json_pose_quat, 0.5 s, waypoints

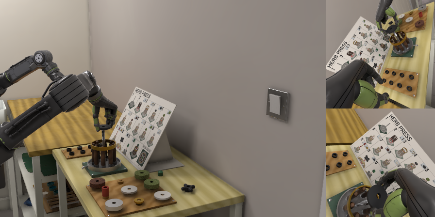R 490 -43 171, 0 0 -100, 91 42 0, 48, tips 14 15 124, 24 80 126, 6 77 126, -10 43 56, -22 42 51. L 425 246 214, 0 0 -100, -64 77 0, 12, tips 15 -28 124, 15 -66 126, 7 -43 74, -10 -40 66, -21 -39 60. Base. Camera -75 -1425 614, 50 83 -24, 86 -52 0
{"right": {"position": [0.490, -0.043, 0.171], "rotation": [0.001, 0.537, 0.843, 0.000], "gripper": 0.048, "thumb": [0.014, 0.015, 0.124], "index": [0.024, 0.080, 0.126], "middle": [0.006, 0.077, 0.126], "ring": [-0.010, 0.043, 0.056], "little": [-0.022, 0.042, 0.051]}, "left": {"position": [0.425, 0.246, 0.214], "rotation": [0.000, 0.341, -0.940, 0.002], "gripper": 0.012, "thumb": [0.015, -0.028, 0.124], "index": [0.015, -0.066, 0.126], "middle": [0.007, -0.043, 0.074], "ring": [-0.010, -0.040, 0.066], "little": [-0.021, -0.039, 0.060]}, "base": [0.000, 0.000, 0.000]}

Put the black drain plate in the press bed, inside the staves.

{"right": {"position": [0.488, -0.044, 0.150], "rotation": [-0.007, 0.538, 0.843, 0.004], "gripper": 0.034, "thumb": [0.016, 0.028, 0.123], "index": [0.024, 0.073, 0.125], "middle": [0.006, 0.070, 0.123], "ring": [-0.010, 0.042, 0.056]}, "left": {"gripper": 0.011, "index": [0.015, -0.065, 0.126], "middle": [0.006, -0.043, 0.073]}}
